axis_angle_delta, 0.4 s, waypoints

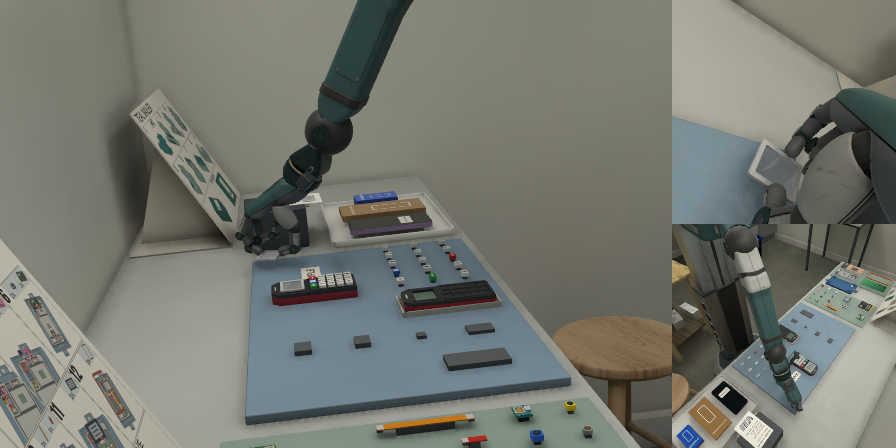R 681 -176 826, 1 2 -100, 95 -33 1, 17, tips 17 25 106, 17 71 108, 6 43 65. Camera 462 1191 1249, 8 -96 -26, -99 -5 -9

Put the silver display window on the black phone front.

position: -5.2 5.0 2.8; rotation: -0.56 0.60 0.58 0.4; gripper: 0.2; thumb: 0.0 0.6 -0.2; index: 0.1 -0.6 -0.2; middle: 0.0 0.1 -0.3
